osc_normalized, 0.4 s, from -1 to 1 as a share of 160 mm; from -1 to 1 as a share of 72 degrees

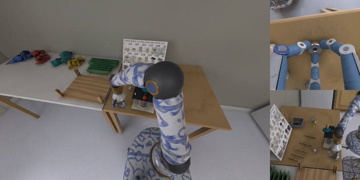R 363 307 17, 0 0 -100, 65 76 0, 23, tips 0 -19 146, 17 9 146, -17 10 146. Base. Camera 16 160 624, 63 7 -77, 11 -99 0

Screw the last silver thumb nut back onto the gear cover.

[0.002, -0.004, 0.101, 0.000, 0.000, 0.000, 0.89, 0.000, 0.000, 0.000, 0.001, 0.009, 0.005, 0.000, 0.000, 0.000, 0.000, 0.000, 0.000]
